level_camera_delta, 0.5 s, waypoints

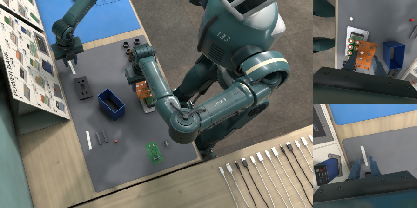R -266 1395 923, 1 100 1, 91 -1 41, 26. L 16 1324 778, 0 100 0, -94 0 -35, 45. Base. Camera 1432, 5 88 47, 100 -6 0

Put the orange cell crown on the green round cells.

R500500500 L537514514500500500490
